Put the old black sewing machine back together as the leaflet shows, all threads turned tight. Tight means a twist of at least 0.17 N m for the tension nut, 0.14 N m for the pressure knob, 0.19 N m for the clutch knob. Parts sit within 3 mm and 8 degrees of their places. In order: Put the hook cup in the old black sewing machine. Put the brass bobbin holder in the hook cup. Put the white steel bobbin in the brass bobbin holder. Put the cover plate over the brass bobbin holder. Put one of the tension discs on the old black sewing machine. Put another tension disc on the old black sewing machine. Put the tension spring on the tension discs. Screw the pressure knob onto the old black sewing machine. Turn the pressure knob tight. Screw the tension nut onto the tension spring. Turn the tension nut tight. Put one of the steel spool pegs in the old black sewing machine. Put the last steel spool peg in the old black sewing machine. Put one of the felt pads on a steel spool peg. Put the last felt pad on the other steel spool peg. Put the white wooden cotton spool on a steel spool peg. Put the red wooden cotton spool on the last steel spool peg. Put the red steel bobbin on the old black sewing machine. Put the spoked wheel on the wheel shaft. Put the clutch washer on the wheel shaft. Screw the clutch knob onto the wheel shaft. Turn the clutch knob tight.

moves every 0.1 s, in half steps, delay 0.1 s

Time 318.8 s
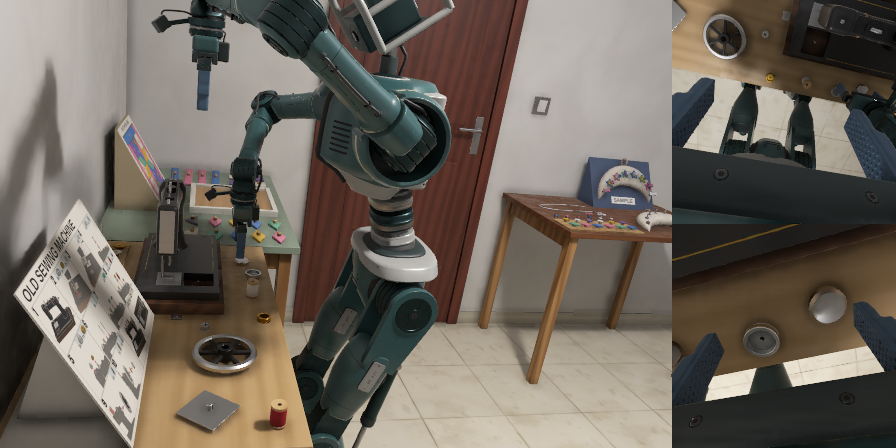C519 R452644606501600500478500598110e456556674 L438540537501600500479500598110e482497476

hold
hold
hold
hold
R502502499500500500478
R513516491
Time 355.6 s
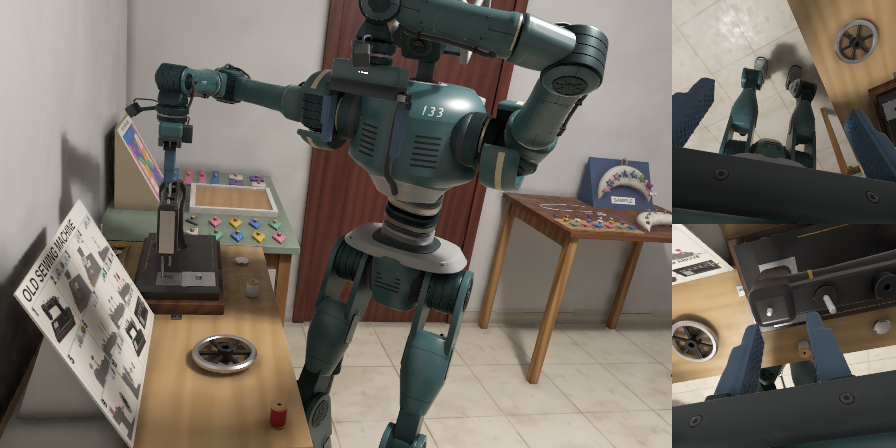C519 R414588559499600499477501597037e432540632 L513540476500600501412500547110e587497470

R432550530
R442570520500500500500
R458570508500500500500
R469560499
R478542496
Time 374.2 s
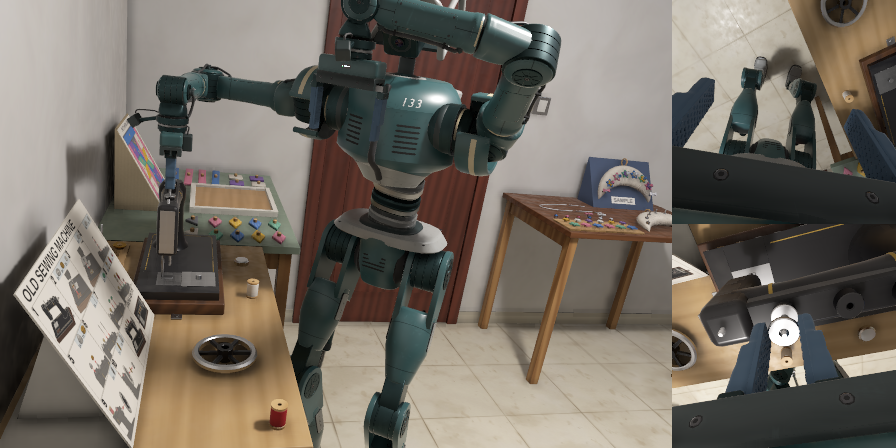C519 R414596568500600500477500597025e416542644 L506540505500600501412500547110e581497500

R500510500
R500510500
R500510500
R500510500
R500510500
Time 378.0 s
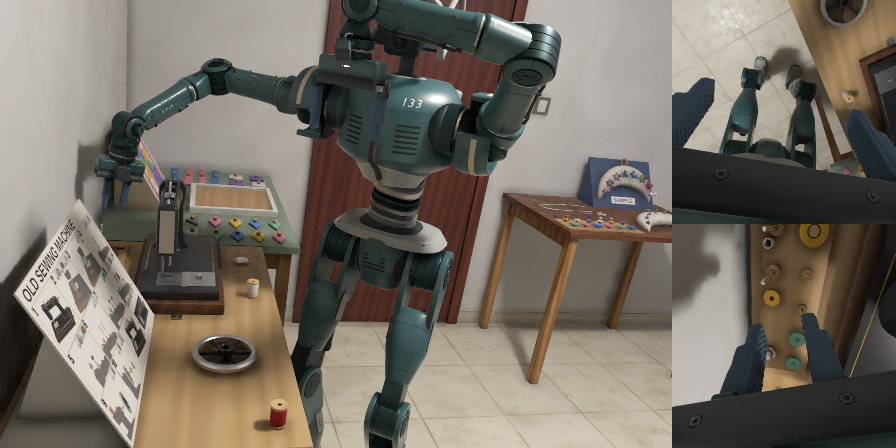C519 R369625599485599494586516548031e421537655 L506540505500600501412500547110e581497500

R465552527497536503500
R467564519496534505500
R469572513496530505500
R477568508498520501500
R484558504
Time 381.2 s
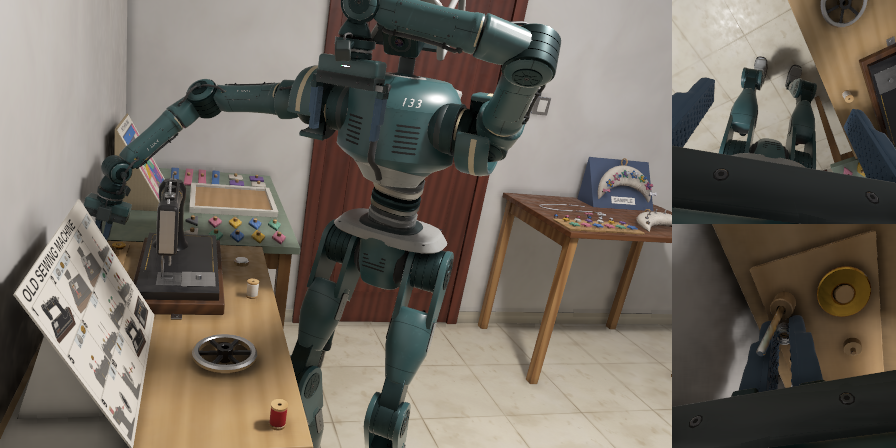C519 R357654608480598497597520514011e416551643 L506540505500600501412500547110e581497500

R500448500
R500448500500498500500
R507452496501490498500
R516456490501482496500
R529456482503472497500
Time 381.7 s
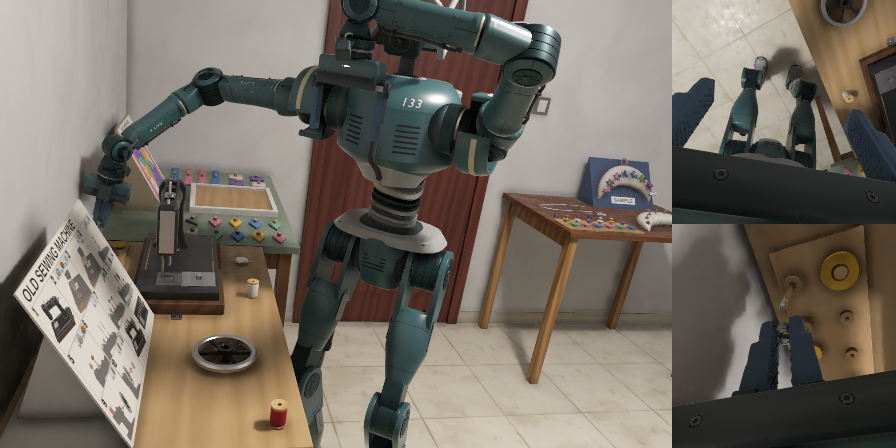C519 R358640608480598496596520517011e418543649 L506540505500600501412500547110e581497500

R540452472505466497500
R545448468505464497500e511484524
R548446465504464495500
R549448463504464495500
R550448461506464495500
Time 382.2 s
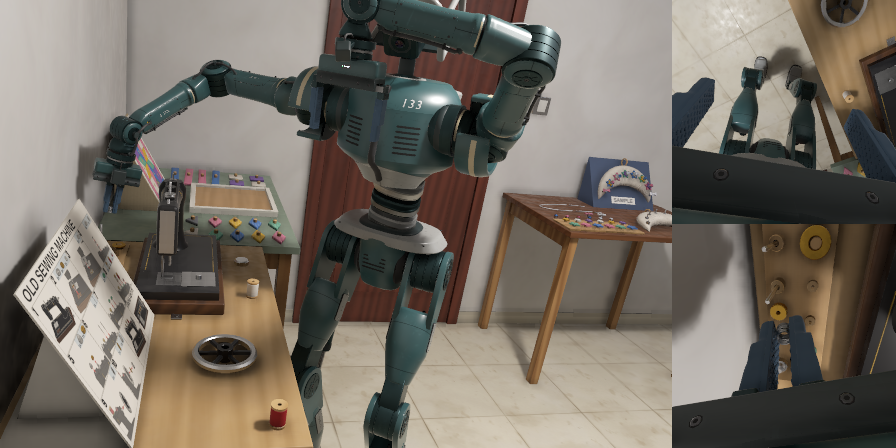C519 R368626600484599494587516546011e421538655 L506540505500600501412500547110e581497500

R551448461506464495500
R554448460504464495500
R554448460504464495500
R552448459506464495500
R551448461506464495500
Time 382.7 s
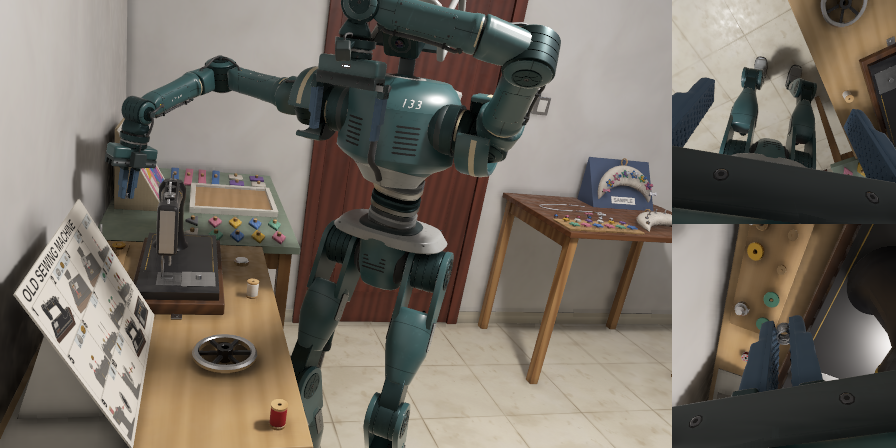C519 R382612590490599494567511573011e422536657 L506540505500600500412500547110e581497500

R554448460504462495500
R554450460504464495500
R553452462506464495500
R553454462506464495500
R555456464506464495500
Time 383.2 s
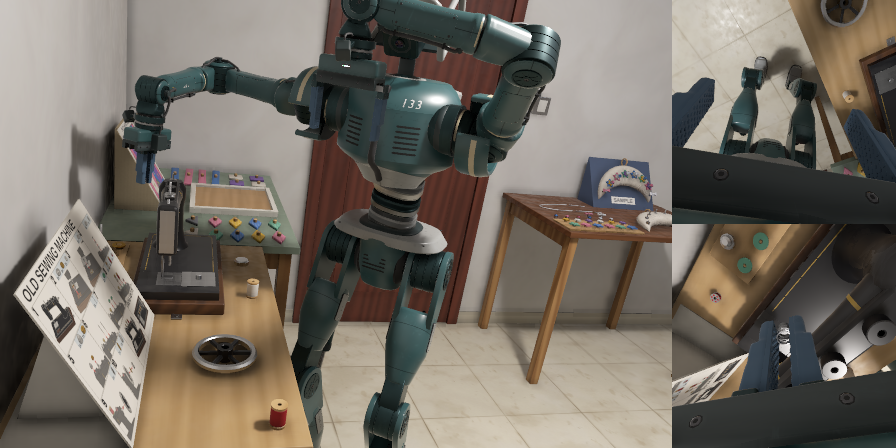C519 R396597579495600496539506592011e420537654 L506540505500600500412500547110e581497500

R552462466504466495500
R549472469504468495500
R540484477503472497500
R531494482502478499500
R522500488502488499500e494502486
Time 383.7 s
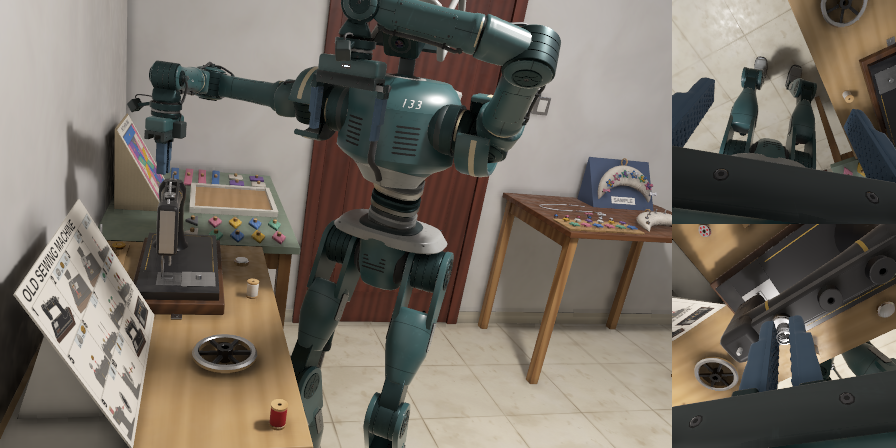C519 R410588571500600499509501600011e417542646 L506540505500600500412500547110e581497500

R519504491e497498491
R512506495
R507504498
R502502499
hold
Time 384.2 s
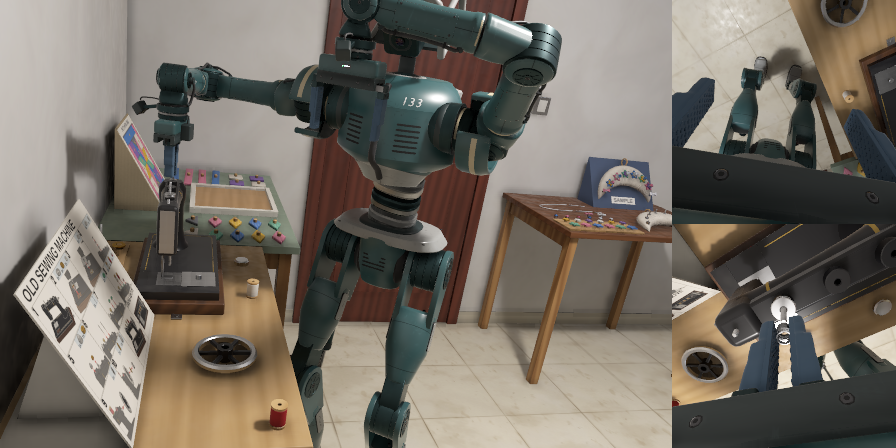C519 R414589569500600500503500600011e416542644 L506540505500600500412500547110e581497500

hold
hold
R500504500
R501508498
R500510500
R500510500
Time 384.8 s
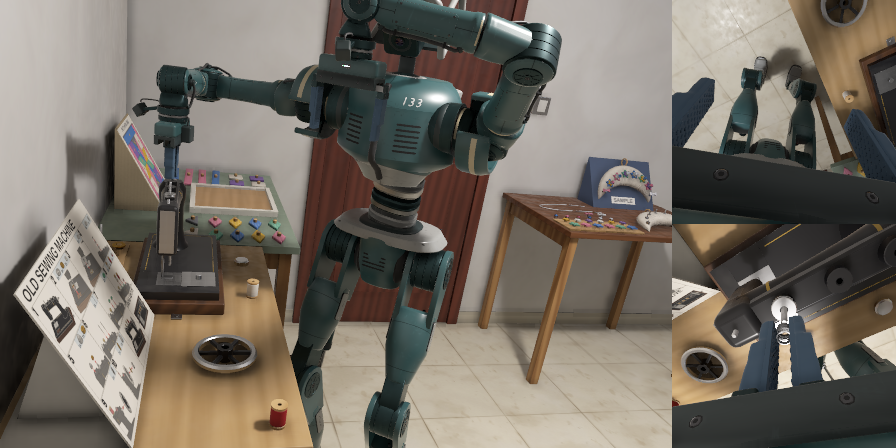C519 R414590568500600500503500600011e416542644 L506540505500600501412500547110e581497500

R500510500
R500510500
R500510500
R500512500
R500512500
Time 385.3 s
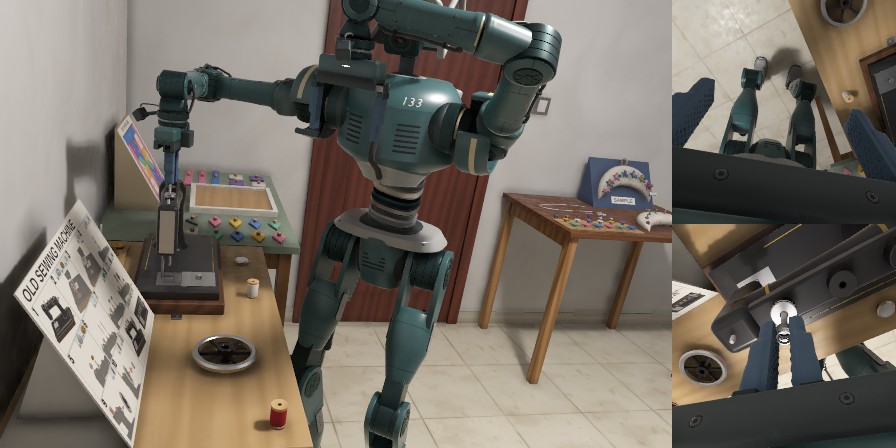C519 R414593568500600500503500600011e416542644 L506540505500600500412500547110e581497500

R500510500
R500508500
R500510500
R500510500
R500510500
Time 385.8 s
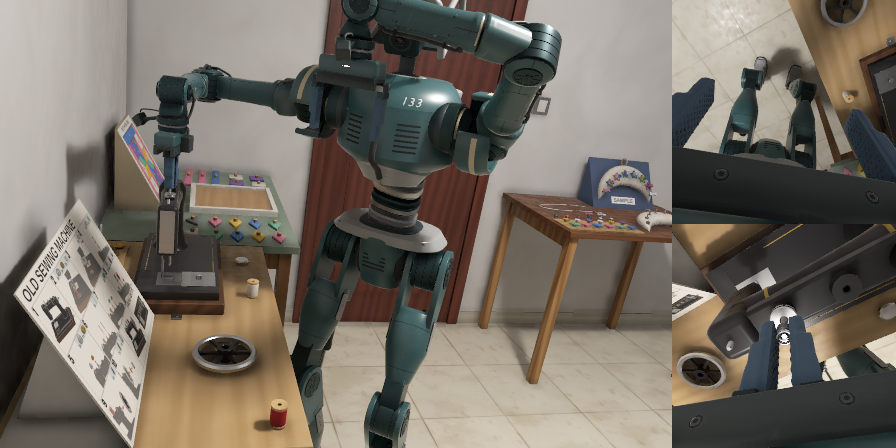C519 R414596569500600500503500600011e416542644 L506540505500600500412500547110e581497500

R500510500
R500510500
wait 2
R501500498
hold
R500500500500498500510
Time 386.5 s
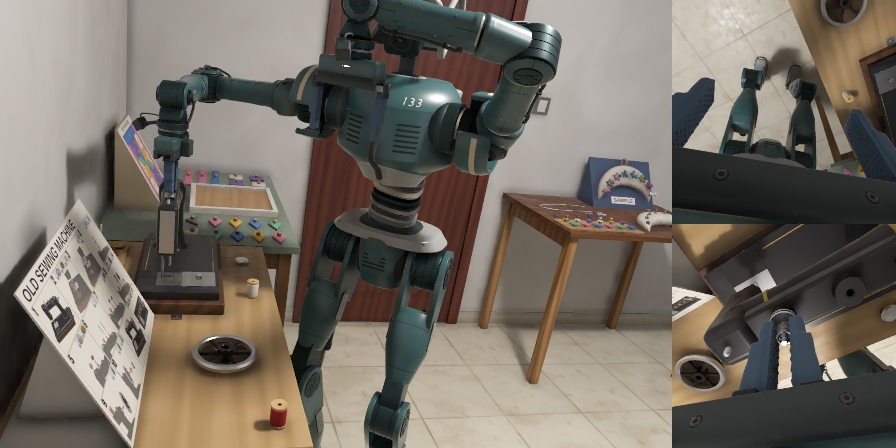C519 R414598569500600500503500600011e416543644 L506540505500600500412500547110e581497500

R500500500500500500507
R500496500
R500482500
R498468499
R487468500500498500500
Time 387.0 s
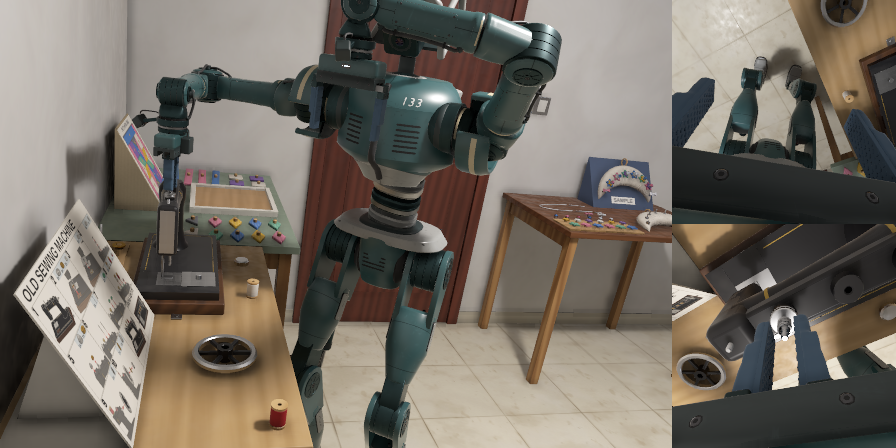C519 R414595568500600500503500600018e416543644 L506540505500600501412500547110e581497500

R475480501500494500500
R455508497499492502500
R437538493499490504506
R430560491501490504500
R428570489501490504508
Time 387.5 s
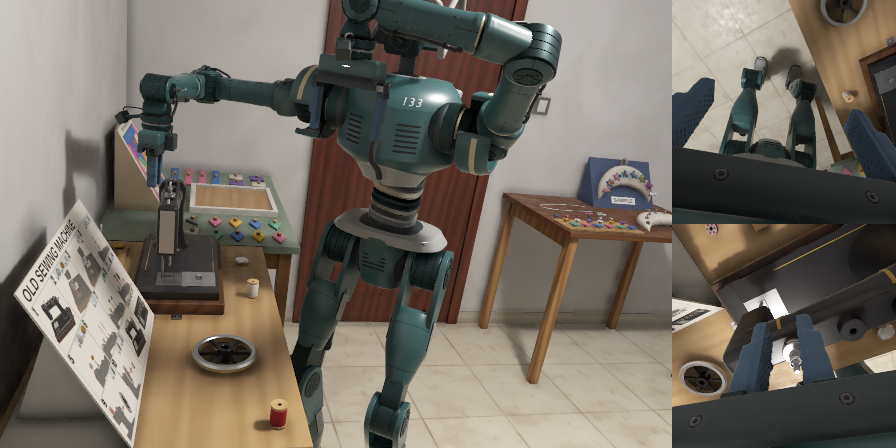C519 R403597567499600500497500600024e415543643 L506540505500600500412500547110e581497500

R428576489498490506500
R428580489498490506506
R432582490499490504500
R436584491499490504500
R439588494500492506500
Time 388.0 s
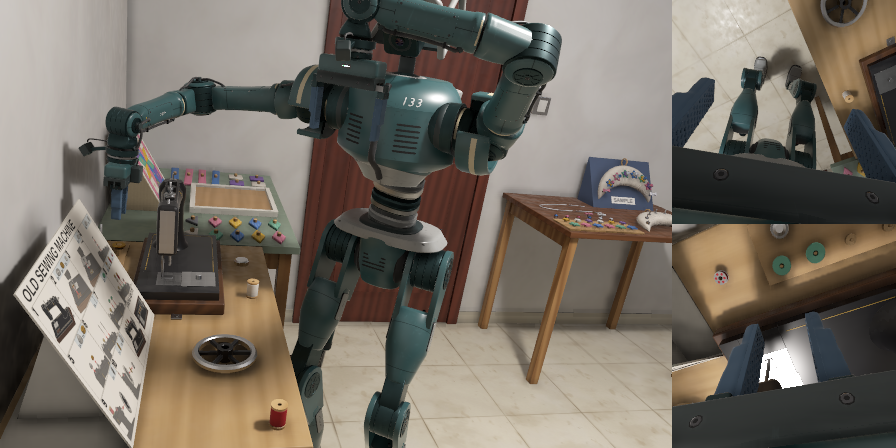C519 R384618565496600499488500599036e414550636 L506540505500600500412500547110e581497500

R444592498500492506500
R451588498498490506500
R456584499498490506500
R464570502499492504500
R473556500499494504500
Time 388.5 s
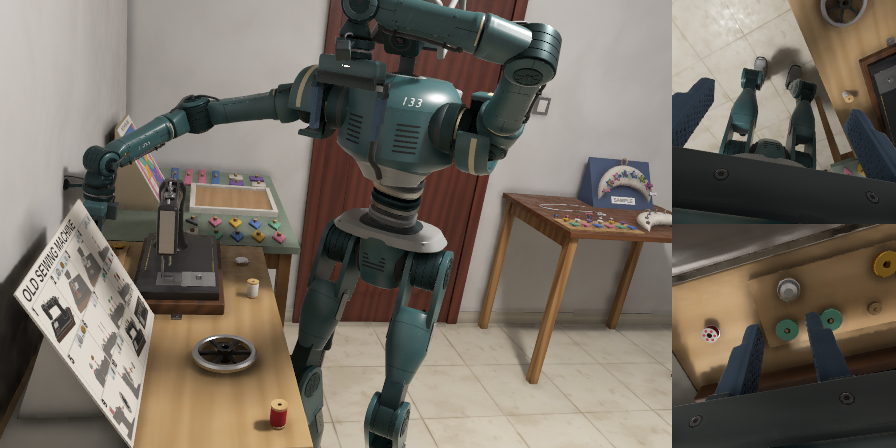C519 R371642564492600498479500598036e414560626 L506540505500600500412500547110e581497500

R484538499
R492524500499498502500
R494514500
R496508501
hold
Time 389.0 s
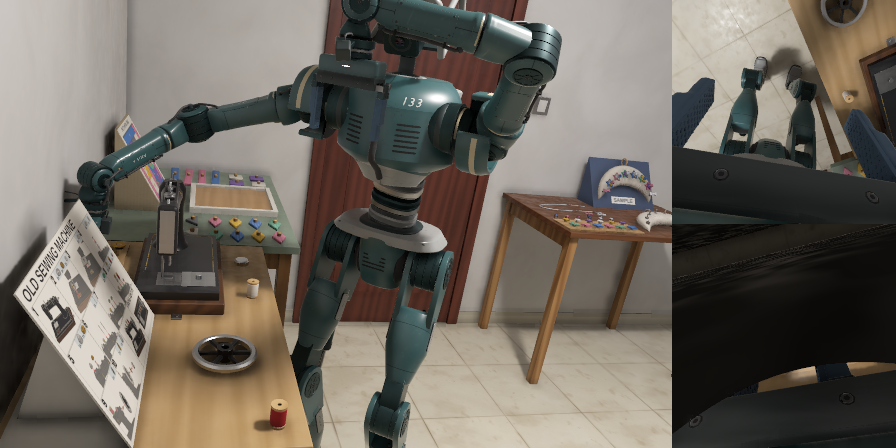C519 R367650564491600497477500597036e415565621 L506540505500600500412500547110e581497500

hold
hold
R501512502
R503524505
R501530504
R499530502
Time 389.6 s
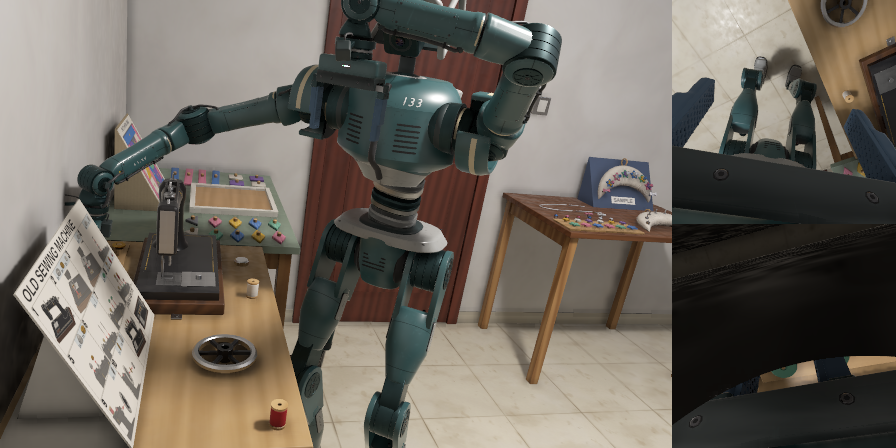C519 R368652565491600497477500597036e415567621 L506540505500600501412500547110e581497500

R500524500
R501516498
R500508500
hold
hold
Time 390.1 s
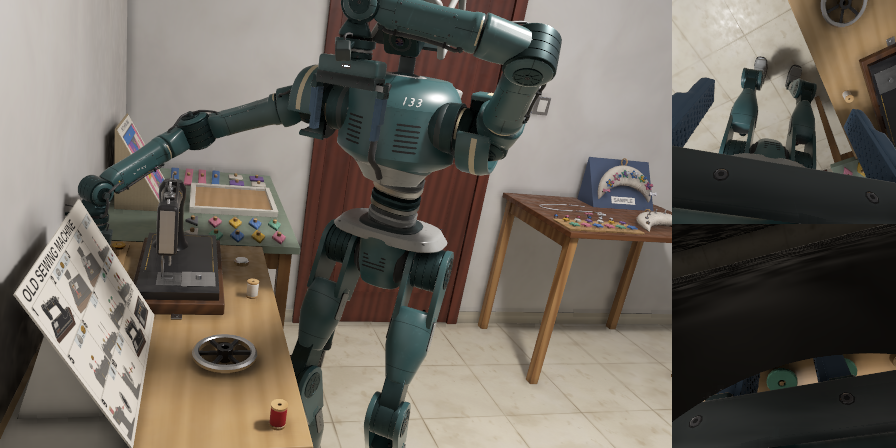C519 R368658565491600497477500597036e416569618 L506540505500600501412500547110e581497500

R500500500500500500476
hold
hold
hold
hold
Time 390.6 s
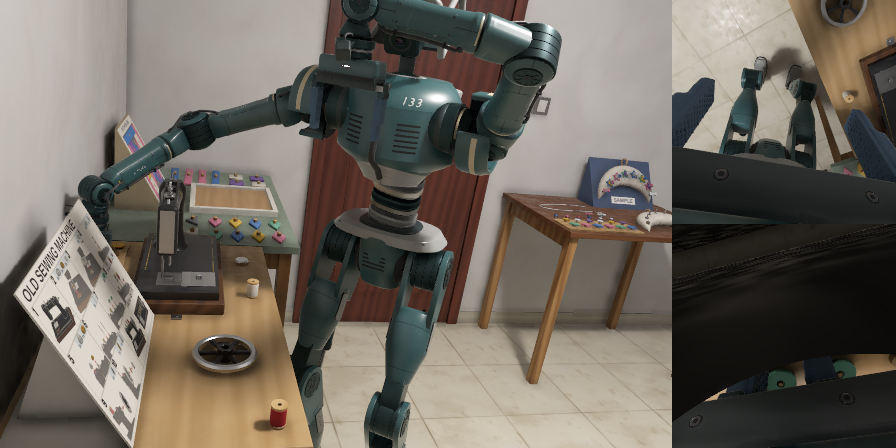C519 R368658565491600497477500597024e416569618 L506540505500600501412500547110e581497500

hold
R502478499
R507452496
R519424491
R532408485
R535400481
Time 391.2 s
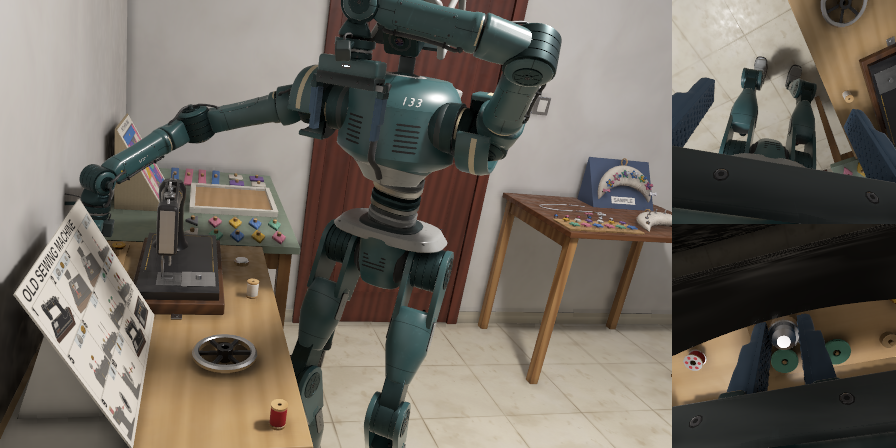C519 R370649564490599497477500597023e415565623 L506540505500600501412500547110e581497500

R539400481
R546400479
R554404479
R562410481
R568414481
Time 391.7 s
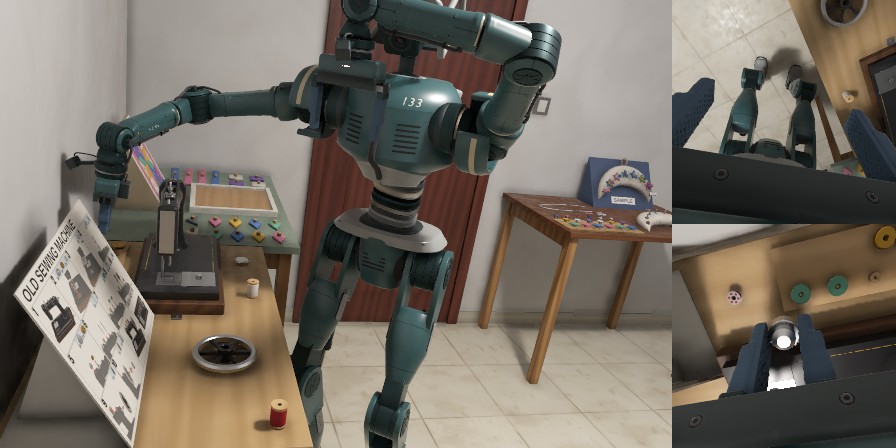C519 R381622558490599497477500597023e413554630 L506540505500600501412500547110e581497500

R572416482
R576420483
R583430488e497482497
R586442491
R577464494
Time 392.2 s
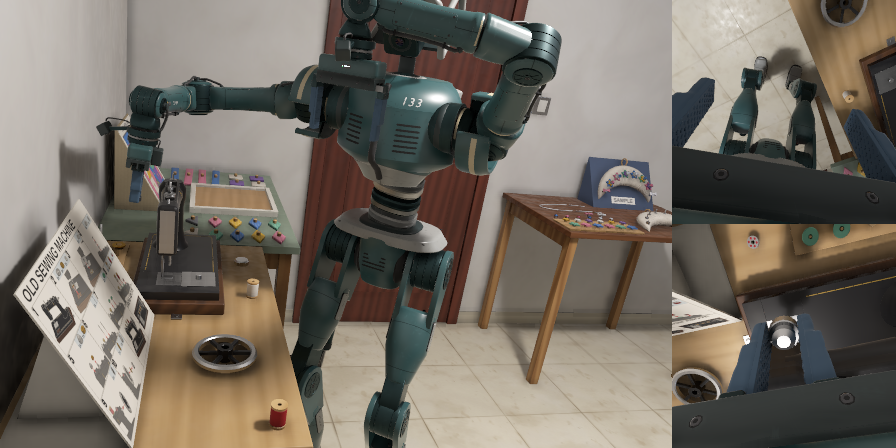C519 R401600554490599497477501597023e412549631 L506540505500600501412500547110e581497500

R566484497
R549498498
R532504499
R516506501
R508504500
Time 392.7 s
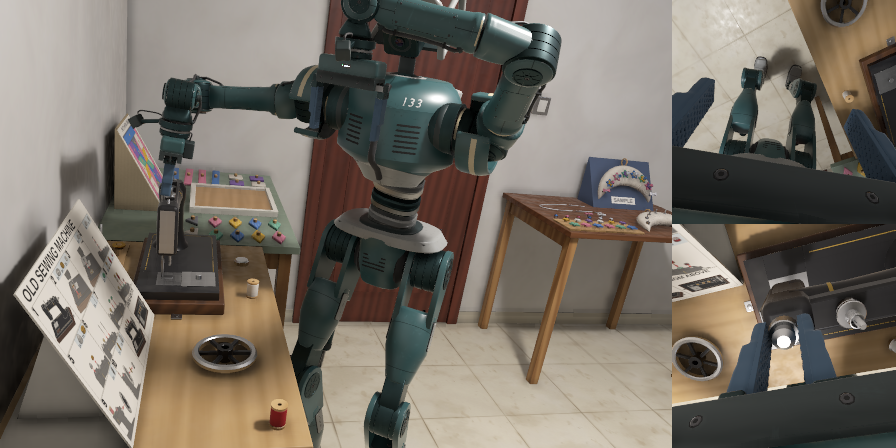C519 R417595554490599497477501597023e412549630 L506540505500600501412500547110e581497500

R504502499
hold
hold
hold
R500502500
R499506502
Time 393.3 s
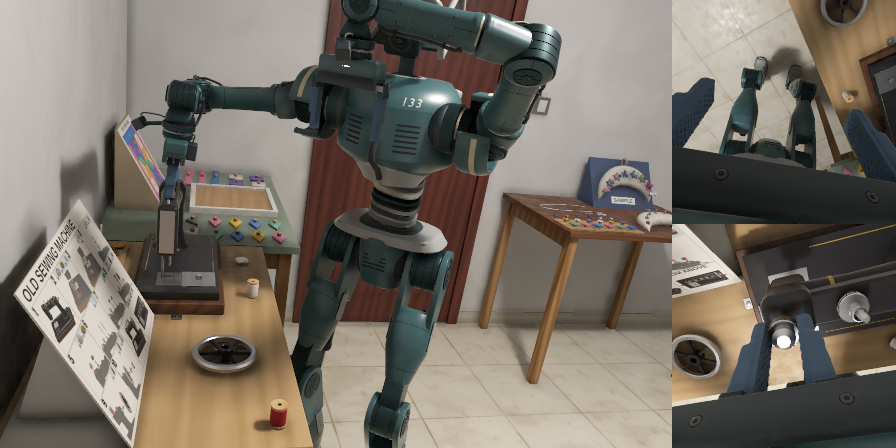C519 R418596554491600497477501597023e412549630 L506540505500600500412500547110e581497500

R499510502
R498510499
R500510500
R500510500
R500510500
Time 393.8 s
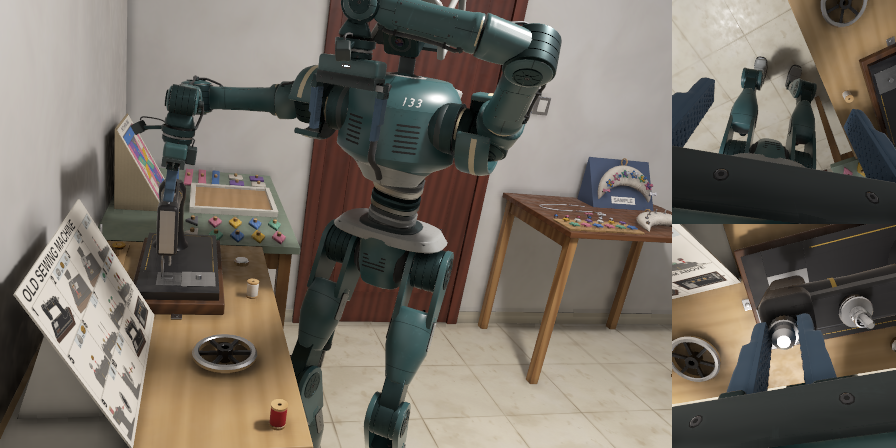C519 R418598554490600497477501597023e412550630 L506540505500600501412500547110e581497500

R500510500
R502506501
R502506501
R502506501500500500500
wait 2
R500504500500516500500
R500500500500532500500
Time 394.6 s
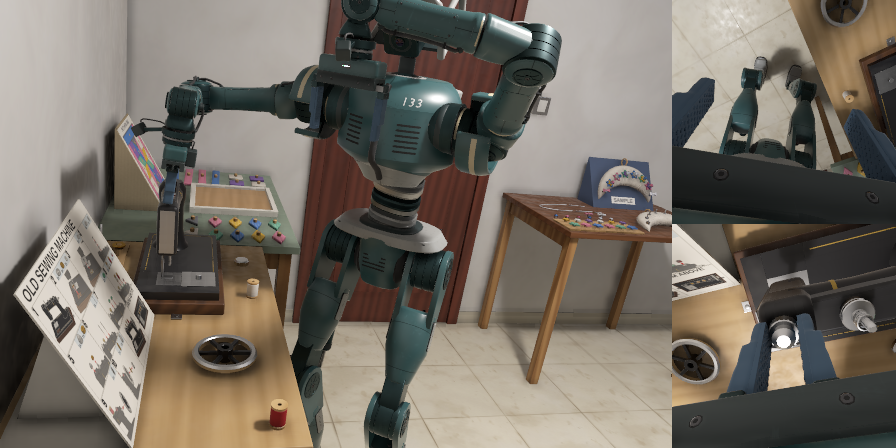C519 R417599554490599497477501597023e412550630 L507540505500600500412500547110e581497500

R500500500500538500500
R500500500500538500500
R500500500498540499500
R500500500498540499500
R500500500500538500500
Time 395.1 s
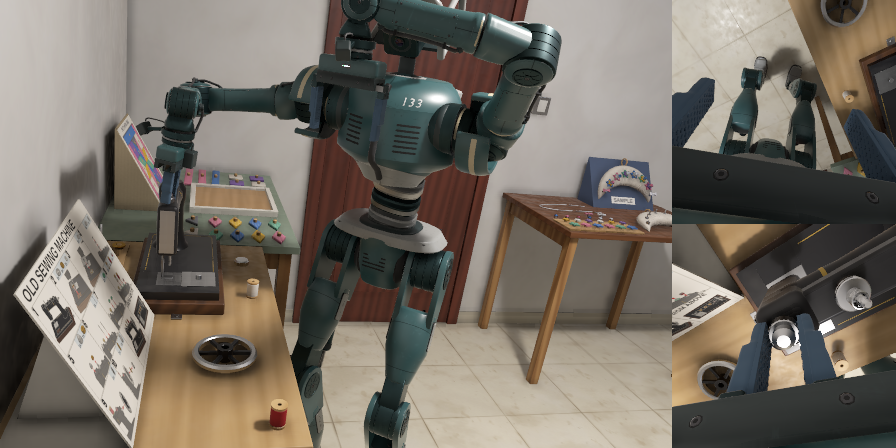C519 R417599554490599500510501599023e412551628 L506540505500600501412500547110e581497500

R500500500500536500500
R500500500498538499500
R500500500498538499500
R500500500500538500500
R500500500500538500500
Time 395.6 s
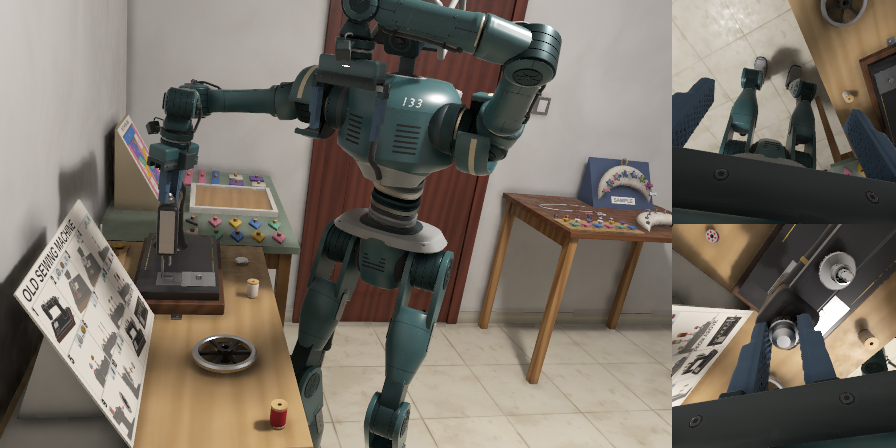C519 R417599554491600504544501590023e412552627 L506540505500600500412500547110e581497500

R500500500498538499500
R500500500500538500500
R500500500500538500500
R500500500500538500500
R500500500500538500500
